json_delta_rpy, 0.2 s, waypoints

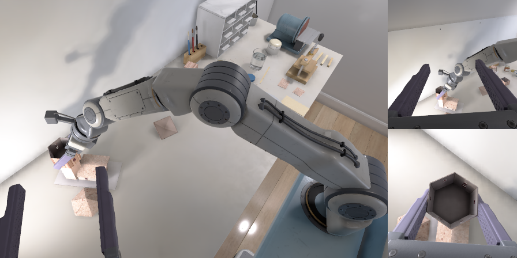R 921 74 869, 48 33 -81, 57 -82 0, 69. L 615 185 1236, 80 -60 -7, -60 -80 4, 80. Camera 434 219 1530, 31 -54 -78, -80 -59 10

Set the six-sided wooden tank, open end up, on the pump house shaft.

{"right": {"position": {"x": 4.0, "y": 0.4, "z": -8.1}, "rotation": {"roll": 0.1, "pitch": -0.1, "yaw": -0.1}, "grip": 0.81}, "left": {"position": {"x": -0.2, "y": -0.1, "z": 0.2}}}
